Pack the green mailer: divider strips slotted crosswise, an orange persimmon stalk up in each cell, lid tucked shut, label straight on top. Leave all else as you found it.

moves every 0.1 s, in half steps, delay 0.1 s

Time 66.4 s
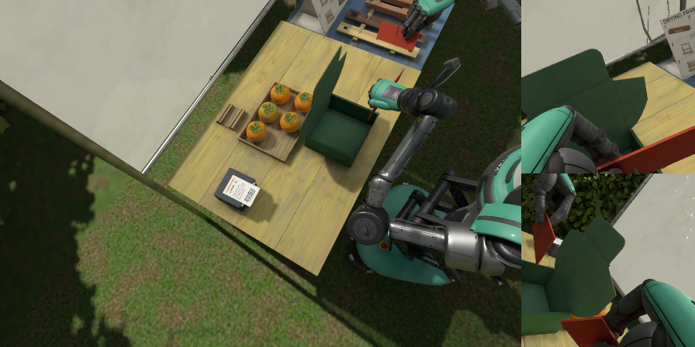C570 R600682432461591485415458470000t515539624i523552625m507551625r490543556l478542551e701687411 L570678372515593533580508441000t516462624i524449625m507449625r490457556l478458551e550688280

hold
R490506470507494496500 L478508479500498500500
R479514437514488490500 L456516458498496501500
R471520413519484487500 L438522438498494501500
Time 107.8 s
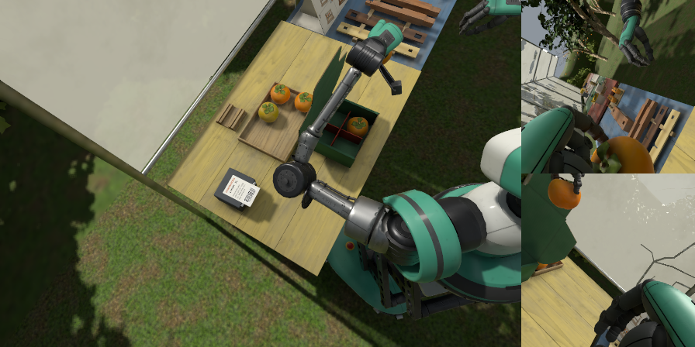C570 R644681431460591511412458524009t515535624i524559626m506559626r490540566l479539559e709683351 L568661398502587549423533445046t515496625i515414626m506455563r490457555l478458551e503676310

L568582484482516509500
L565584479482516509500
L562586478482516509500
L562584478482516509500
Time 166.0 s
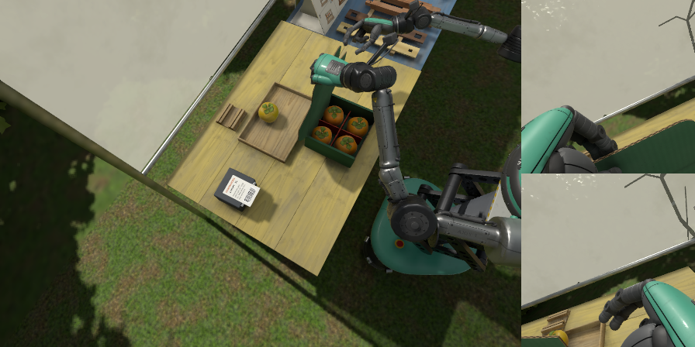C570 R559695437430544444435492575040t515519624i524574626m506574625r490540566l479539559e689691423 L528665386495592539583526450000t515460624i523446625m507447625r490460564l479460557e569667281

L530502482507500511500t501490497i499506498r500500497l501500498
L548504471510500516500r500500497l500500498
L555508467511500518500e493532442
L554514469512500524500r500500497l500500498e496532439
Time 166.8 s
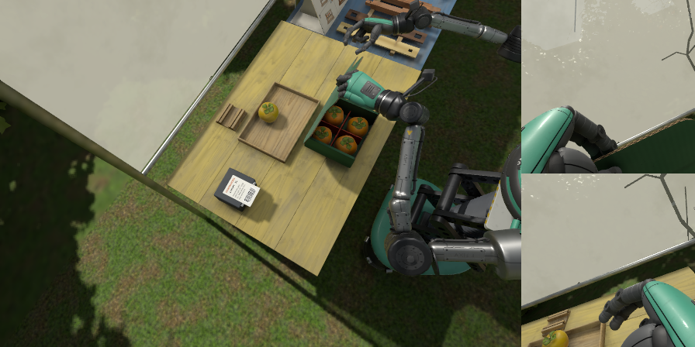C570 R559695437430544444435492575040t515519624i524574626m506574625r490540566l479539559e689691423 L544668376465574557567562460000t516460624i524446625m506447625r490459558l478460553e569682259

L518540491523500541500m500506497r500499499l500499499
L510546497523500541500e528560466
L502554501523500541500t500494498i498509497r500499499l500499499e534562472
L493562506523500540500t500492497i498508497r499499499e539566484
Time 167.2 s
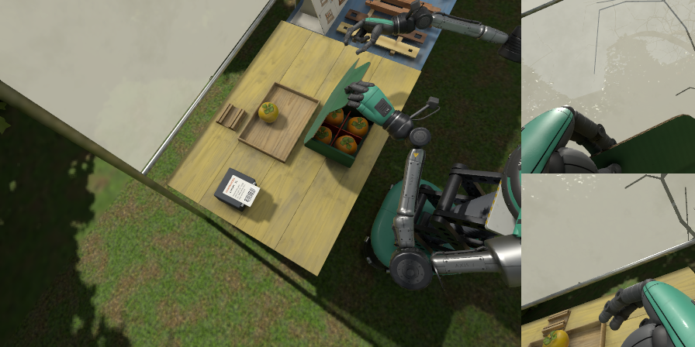C570 R559694436430544444435492575040t515519624i524574626m506574625r490540566l479539559e689691423 L548672374446548569544586475000t516457623i524443626m506445626r490459556l478459552e575694252

L486572510523500540500e542568493
L483568513523500541500
L481562513521500542500i499505499m499508497r500499500
L483554513520500536500
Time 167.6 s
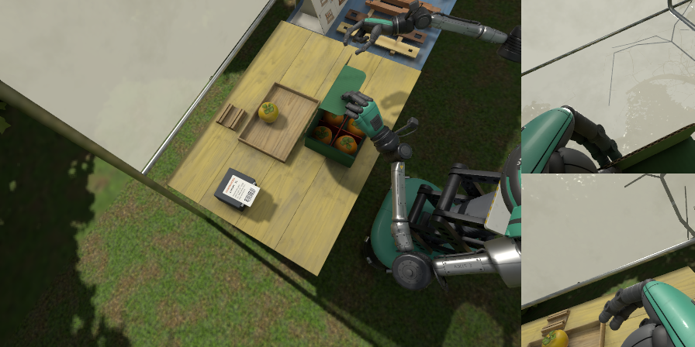C570 R559695437430544444435492575040t515519624i524574626m506574625r490540566l479539559e689691423 L545681375436522574520597489000t515459624i524446625m507444626r490458556l478458551e581704251

L486546510515500527500
L490536509508500516500
hold
hold
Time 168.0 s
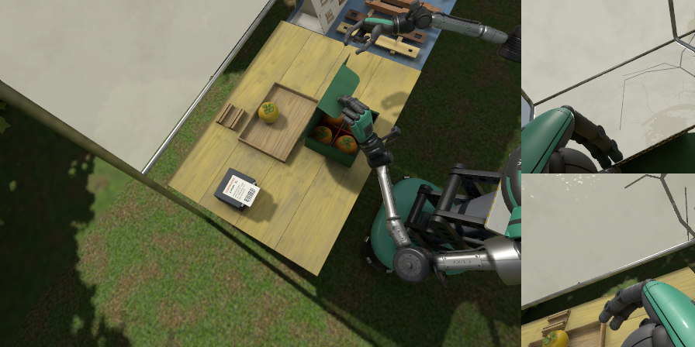C570 R559695437430544444435492575040t515519624i524574626m506574625r490540566l479539559e689691423 L543686377434501575502600500002t515459624i524444626m506441627r490457556l478458551e584708255

L495512505
hold
L499500502500500500500
Lt503490497m499512495
hold
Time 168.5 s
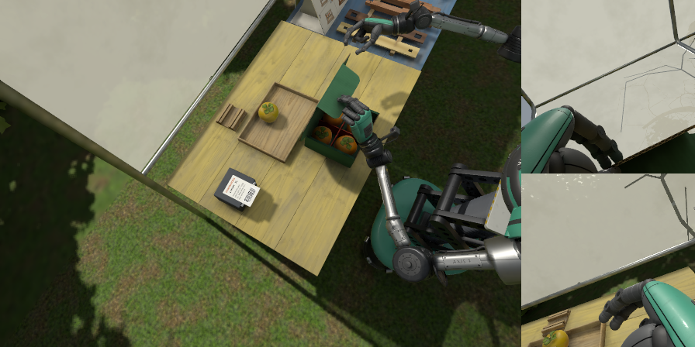C570 R559695437430544444435492575040t515519624i524574626m506574625r490540566l479539559e689691423 L544685376434499575500600501001t515459624i524444626m506442627r490457556l478458551e584708255

L497506503
L500500500500500500500
hold
Lt503489496
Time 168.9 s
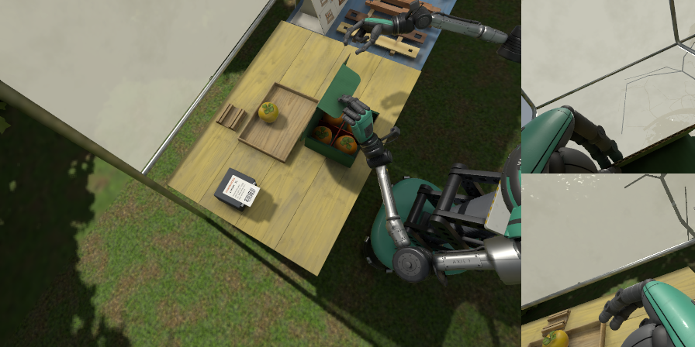C570 R559695437430544444435492575040t515519624i524574626m506574625r490540566l479539559e689691423 L544685376434498576500600502000t515459624i524445626m506443627r490457556l478458551e584708255

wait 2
Lt501495498i499502499m500505498
Lt500501500i500501500m500501500
Li500499500m500499500
Lt500502500i500498500m500498500
Lt500502500i500498500m500498500
Lt500503500i500497499m500498499
Lt500509500i500492499m500494498r500501502l501502502
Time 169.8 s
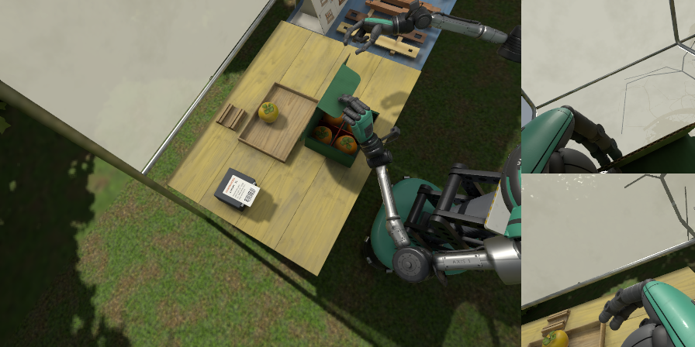C570 R559695437430544444435492575040t515519624i524574626m506574625r490540566l479539559e689691423 L544685376434499575500600501006t515461624i524441627m506440627r490457556l478458551e584708255

Li499492498r500502506l500501502
Lm500496498r500501505l501502506
Lr500501503l500500504
Lm501501499r500500502l500501502
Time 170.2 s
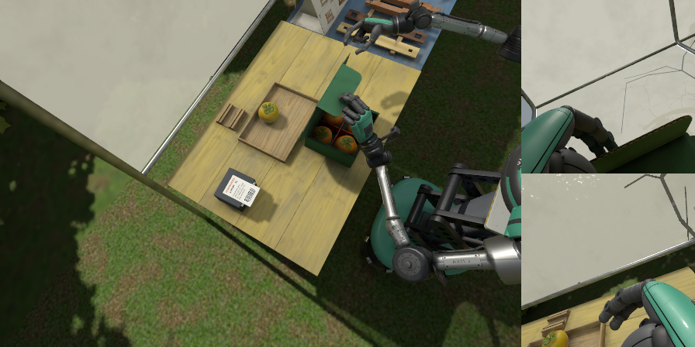C570 R559695437430544444435492575040t515519624i524574626m506574625r490540566l479539559e689691423 L544685376434499575500600501022t515470624i523433625m506432625r490459561l478460555e584708255

Li500501500m501502499r500500502l500500502
Li500502500m501503499r500500503
Li501503500m500504499r500500503
Li501504500m500505499r500500504l501500502
Lr500500504
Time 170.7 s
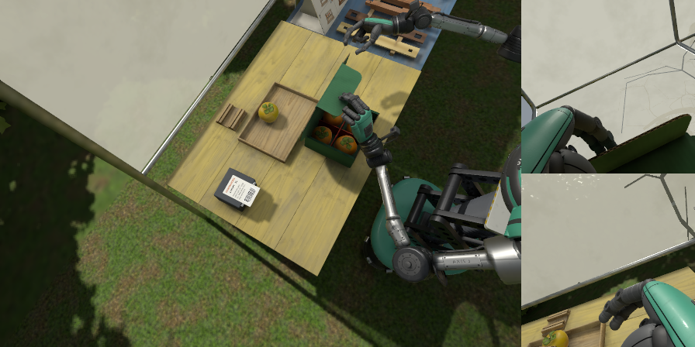C570 R559695437430544444435492575040t515519624i524574626m506574625r490540566l479539559e689691423 L544685376434499575500600501022t515470624i524433625m507433625r490459565l478460558e584708255

Li500504500m499505499r500501504
L513506495497500497500t500509501i499494501m499496500
L536514480494502493500t500511500i500490500m499492499
L539510459493500487500i499489500m500491499
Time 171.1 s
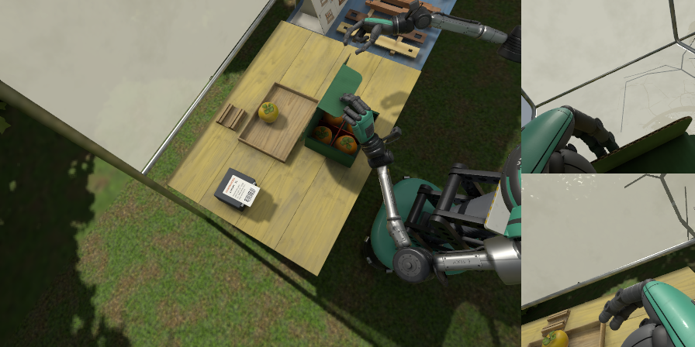C570 R559695437430544444435492575040t515519624i524574626m506574625r490540566l479539559e689691423 L547687375434502576503600499032t515476624i524430626m506429625r490460569l479460559e585709253

L520494435490496478500m500494500r500500499
L487478425488494468500t500501500i500499500m500497500r500500498
L452470426486492460500i500502500e490456428
L430468431486492456500m500501500e478440438
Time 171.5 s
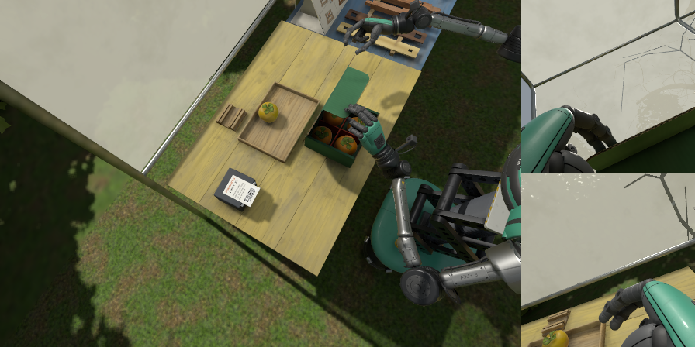C570 R559695437430544444435492575040t515519624i524574626m506574625r490540566l479539559e689691423 L547685362434519573520598492043t515481624i524424626m506422625r490460567l479460559e587708241

L423468435486492454500m500502500r500499499e475430444
L424474439487494452500m500503500e479428450
L426480445491496451500e483426457
L430492454495500450500e487436466
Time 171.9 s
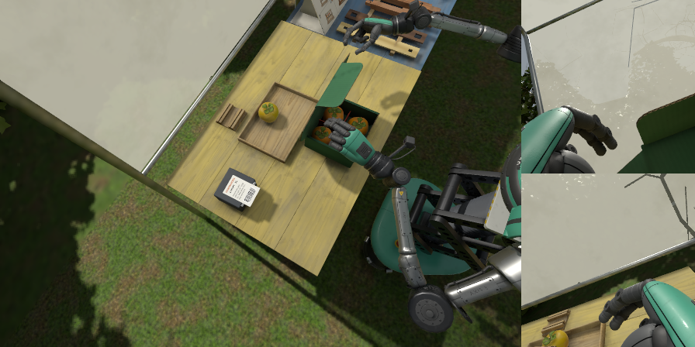C570 R559695437430544444435492575040t515519624i524574626m506574625r490540566l479539559e689691423 L529681348444550566555582484040t515481624i524426626m506425625r490460566l479460559e581691227

L435500463501504450500
L440510476508506450500
L447518489512508451500
L456528497515510453500
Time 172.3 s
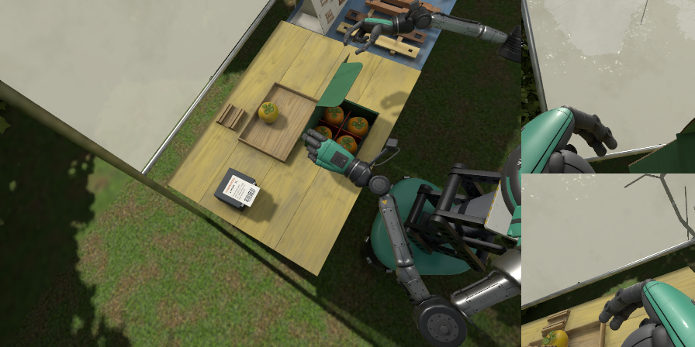C570 R559695437430544444435492575040t515519624i524574626m506574625r490540566l479539559e689691423 L517683343468564570579558483040t515481624i524426626m506426625r490460566l479460559e580682225

L459532500519510454500
L460536504519512456500
L460536506521512455500
L460536506521510455500
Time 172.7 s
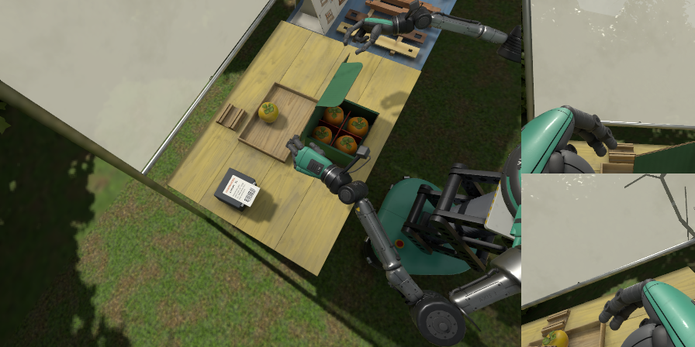C570 R559695437430544444435492575040t515519624i524574626m506574625r490540566l479539559e689691423 L511689344492561579592536482040t515481624i524426626m506426625r490460566l479460559e578680226

L460534504519510456500e483496529
L464530505517508462500e488512532
L474524505515508469500
L486516504510504481500
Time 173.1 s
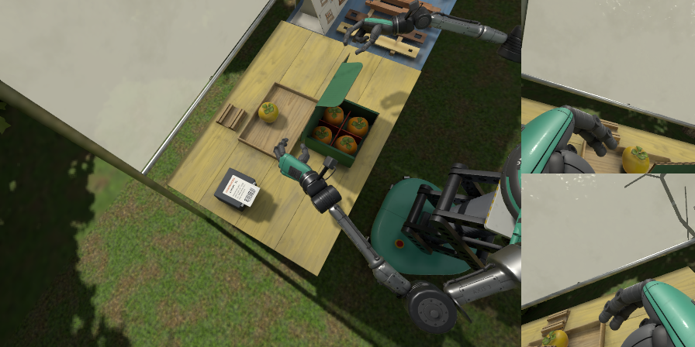C570 R559695437430544444435492575040t515519624i524574626m506574625r490540566l479539559e689691423 L504696346514549586597510478040t515481624i524426626m506426625r490460566l479460559e575680232

L494506502504502493500
hold
hold
L502500499
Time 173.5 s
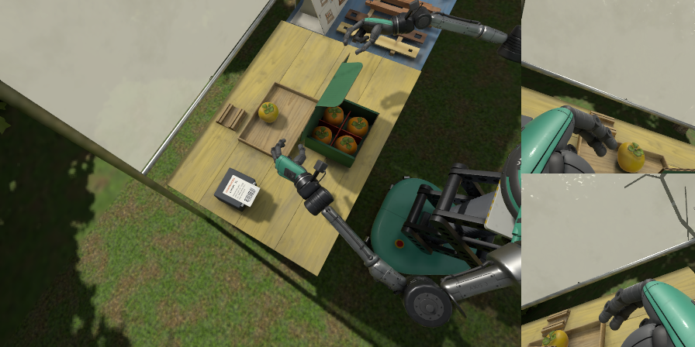C570 R559695437430544444435492575040t515519624i524574626m506574625r490540566l479539559e689691423 L503697346519546587597505476040t515481624i524426626m506426625r490460566l479460559e574682235

hold
hold
hold
L501500498
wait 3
R493498479t500505500i500493499m500495500 L515490511502500501500t500496500i500505500m500504500
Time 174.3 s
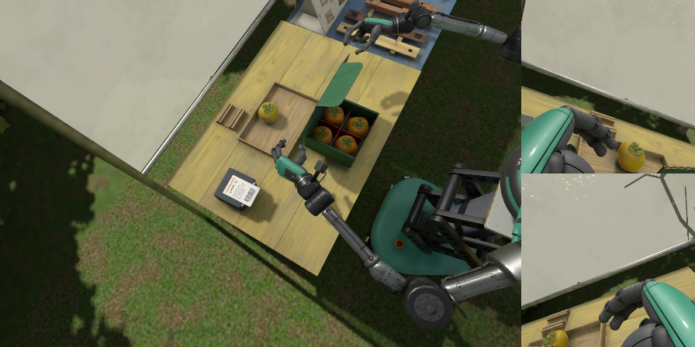C570 R559695437430544444435492575040t515519624i524574626m506574625r490540566l479539559e689691423 L503697346519546587597505476040t515481624i524426626m506426625r490460566l479460559e574682234

R485496458 L530480521504500501500
R481496451i500494500 L533480524505502503500t500496500i500505500
R483496457t500504500i500496500m500495500 L527486524t500496500i500506500m500504501
R484498463t500503500i500496500m500495500 L521492525i500505500m500504501
